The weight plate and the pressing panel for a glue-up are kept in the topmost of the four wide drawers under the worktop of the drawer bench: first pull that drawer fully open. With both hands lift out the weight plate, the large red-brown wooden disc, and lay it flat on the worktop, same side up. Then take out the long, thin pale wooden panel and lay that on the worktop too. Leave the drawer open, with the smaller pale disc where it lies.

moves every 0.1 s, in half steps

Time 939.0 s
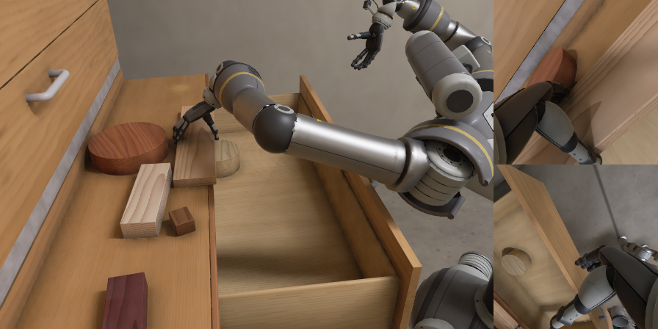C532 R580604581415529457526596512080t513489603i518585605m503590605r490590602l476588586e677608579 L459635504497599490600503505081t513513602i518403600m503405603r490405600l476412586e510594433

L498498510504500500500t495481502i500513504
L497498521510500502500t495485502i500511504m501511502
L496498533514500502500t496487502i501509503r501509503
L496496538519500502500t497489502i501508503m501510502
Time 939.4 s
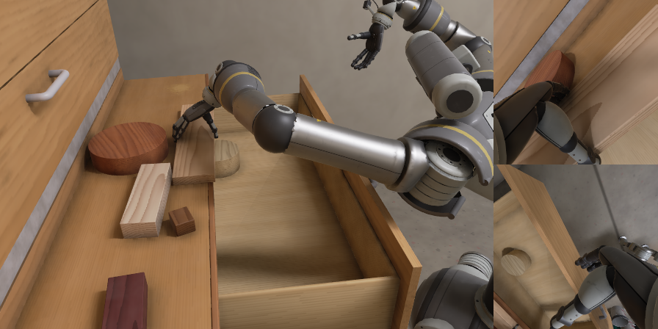C532 R580604581415529457526596512080t513489603i518585605m503590605r490590602l476588586e677608579 L458635507497600494600504505081t512513602i517403599m503405603r489405600l476412586e510595435

L495496540519500502500t498490502e498516514
L495496538519500502500t498490502i500507503e498516514
L490496534517500503500t498490502m502509502e501508511
L486498529514502502500
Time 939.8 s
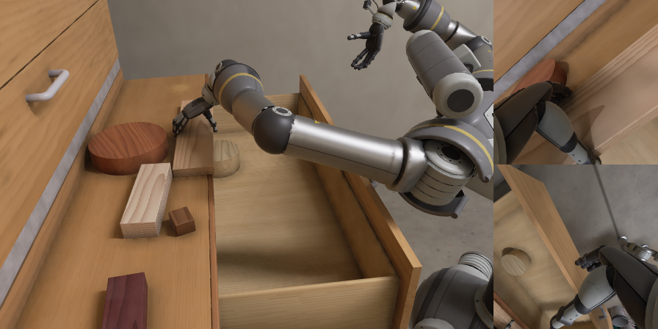C532 R580604581415529457526596512080t513489603i518585605m503590605r490590602l476588586e677608579 L457634515495600508600505506081t511514601i518404600m503406603r490405600l476412586e509598438

L482498522512502501500
L480498514509500500500
hold
L495500503t499489503i499505502m501507501l500501500
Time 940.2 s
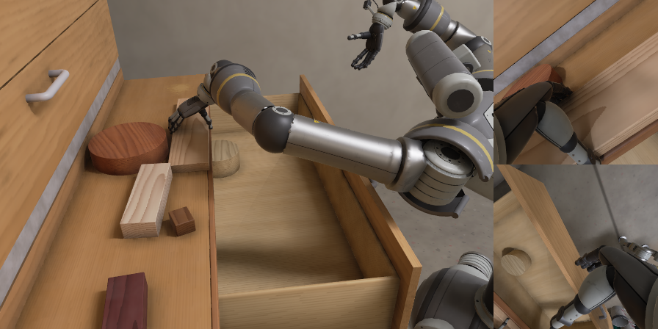C532 R580604581415529457526596512080t513489603i518585605m503590605r490590602l476588586e677608579 L453634520493599515600506507081t511514601i518404600m503406603r490406600l477412585e510599441

hold
hold
L500504500t500492502i500503501m501505501r500506502l499499500
Lt500497501i500501501m500502501r500502501
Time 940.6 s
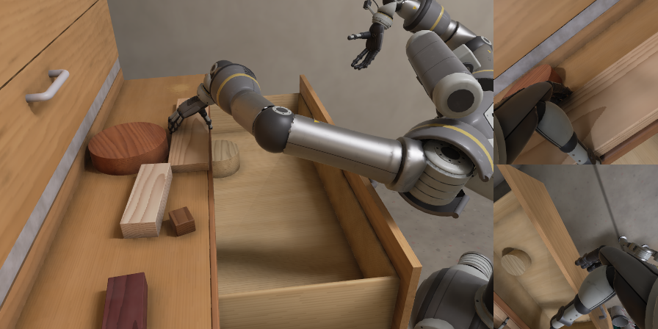C532 R580604581415529457526596512080t513489603i518585605m503590605r490590602l476588586e677608579 L453634520493599515600506506081t512515601i518404600m503406603r490406600l477412585e510599441

Lt499500500i500499500m500499500r500499500l500499500
Lt500501499
Lt500501499i500500499m500499499r500500499
Lt500501499i500500499m500499499r500499499l500499499
Lt498503498i500497497m500497497r500497498
